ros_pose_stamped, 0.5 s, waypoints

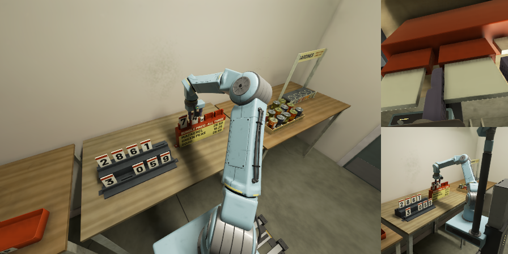R 601 -162 1014, 1 1 -100, 1 -100 -1, 57. Base. Camera 15 146 1520, 67 -35 -66, -46 -89 0
pose: {position: {x: 0.6011, y: -0.1624, z: 1.0137}, orientation: {x: -1.000, y: -0.007, z: -0.005, w: 0.006}}
gripper: {position: 0.0570}
base: {forward: 0.0000, left: 0.0000, turn_left: 0.000}

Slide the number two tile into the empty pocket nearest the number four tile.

pose: {position: {x: 0.6000, y: -0.1495, z: 1.0638}, orientation: {x: -1.000, y: -0.007, z: -0.005, w: 0.006}}
base: {forward: 0.0000, left: 0.0001, turn_left: 0.000}
